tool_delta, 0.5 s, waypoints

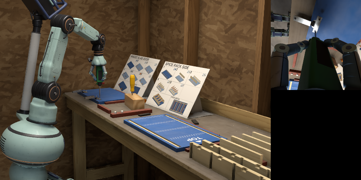R -227 393 2366, 3 100 2, 96 -3 29, 40, tips 0 -25 144, 26 14 145, -25 14 145. Base. Camera 548, 0 19 98, 100 0 0

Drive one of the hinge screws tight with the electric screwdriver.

R501500507500500500485t500520491i461483474m539483475 B500500500
